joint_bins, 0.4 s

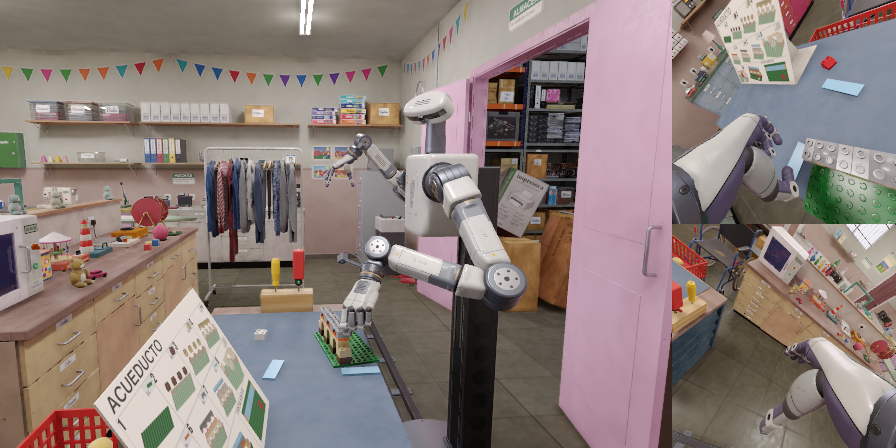R joints -44 73 89 122 92 -98 15, 340 -477 451, 0 0 -100, 100 0 0, 96, tips 15 -12 123, 21 106 124, 4 106 125, -13 107 122, -28 104 102. L joints -18 42 2 131 6 -96 75, 372 405 104, 0 -1 -100, -57 -82 1, 22, tips 16 -21 106, 17 -72 107, 6 -44 74, -10 -40 66, -21 -39 59. Torso joints 800. Base. Camera 491 1399 522, -7 -99 -13, -100 7 0

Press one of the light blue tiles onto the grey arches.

128 128 128 128 128 128 128 255 128 128 128 128 128 128 128 128 128 128 128 128 128 128 128 136 110 128 113 108 104 155 60 128 129 128 128 127 128 128 128 128 128 128 128 128 128 128 128 128 128 128
